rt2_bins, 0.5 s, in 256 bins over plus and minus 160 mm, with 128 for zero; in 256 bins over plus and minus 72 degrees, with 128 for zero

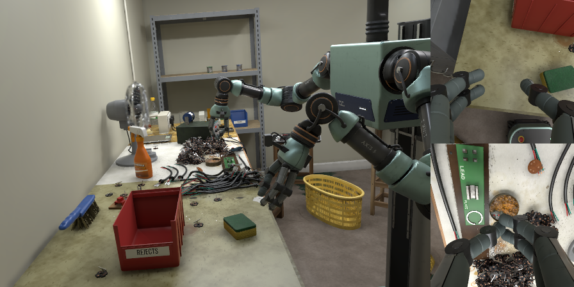R 486 -542 137, 16 -10 -98, 99 2 16, 0, tips 0 -4 145, 12 4 146, -12 5 146. L 494 309 172, 57 -4 -82, -3 -100 3, 47, tips 0 33 145, 12 -31 146, -12 -31 146. Base. Camera 703 1111 502, -12 -97 -23, -99 14 -7

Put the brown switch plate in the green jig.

0 128 128 128 128 128 128 255 128 128 128 128 128 128 128 128 128 127 128 128 128 128 128 161 128 128 128 128 128 128 128 128 128 134 123 127
